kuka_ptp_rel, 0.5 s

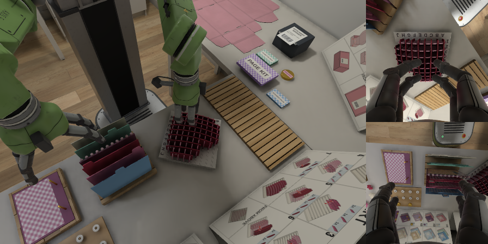R joints 19 -26 87 47 128 138 19, 453 -324 229, 0 0 -100, 0 100 0, 126, tips 18 -74 147, 18 74 147, -18 74 147, -18 -74 147. L joints -29 -12 75 26 27 -103 10, 488 -6 122, 10 4 -99, -63 78 -3, 23, tips 19 20 147, 18 -19 147, -18 -19 146, -18 19 147. Torso joints 838. Base. Camera 737 -251 654, -38 35 -86, 62 78 4

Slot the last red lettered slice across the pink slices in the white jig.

R: PTP_REL {A1 -0.01, A2 0.30, A3 -0.20, A4 -0.18, A5 0.04, A6 -0.06, A7 0.05}
L: PTP_REL {A1 1.08, A2 -13.55, A3 9.54, A4 10.47, A5 4.50, A6 -8.98, A7 2.83}
L: GRIP(43.8)
L: SET_thumb({thumb_x 0.0, thumb_y 3.2, thumb_z 0.0})
L: SET_index({index_x 0.0, index_y -3.2, index_z 0.0})
L: SET_middle({middle_x 0.0, middle_y -2.7, middle_z 0.0})
L: SET_ring({ring_x 0.0, ring_y 3.1, ring_z 0.0})
